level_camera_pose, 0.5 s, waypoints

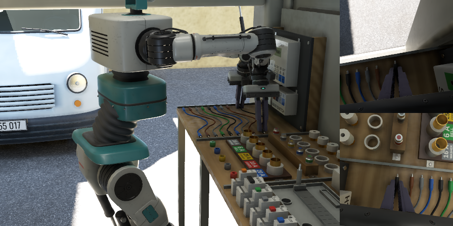R 348 525 1513, 3 96 -27, -99 0 -11, 10. L 314 525 1835, -3 96 27, 99 0 11, 10. Base. Camera 540, 0 29 96, 100 1 0
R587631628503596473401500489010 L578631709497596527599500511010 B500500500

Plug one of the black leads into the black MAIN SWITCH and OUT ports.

R586623631504597477401500483000 L578623706498598520600501505000
